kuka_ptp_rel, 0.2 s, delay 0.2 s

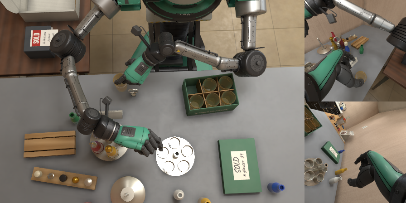R joints 79 48 -48 81 118 -60 -77, 644 -150 252, 47 41 -78, -4 90 44, 36, tips 15 12 125, 15 81 126, 6 43 74, -10 40 66, -22 39 59. L joints 80 5 -71 113 48 -73 80, 350 -242 186, -27 -48 -84, -87 50 -1, 45, tips 15 -5 124, 15 -88 125, 6 -43 74, -10 -40 66, -21 -39 60. Torso joints 172. Base. Camera 758 -156 1182, -28 2 -96, 4 100 1

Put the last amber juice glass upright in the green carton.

R: GRIP(35.9)
L: PTP_REL {A1 -1.61, A2 -0.43, A3 -1.82, A4 -0.81, A5 -2.42, A6 1.31, A7 0.47}
L: GRIP(45.2)
